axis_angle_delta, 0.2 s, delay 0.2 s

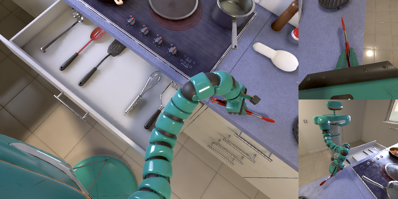R 723 -303 191, 20 -64 -74, -95 -30 0, 11. Camera 248 -109 1054, 29 15 -94, 61 -79 6

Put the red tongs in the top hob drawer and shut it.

position: -2.7 5.9 5.2; rotation: -0.12 -0.08 0.99 5.6; gripper: 0.6
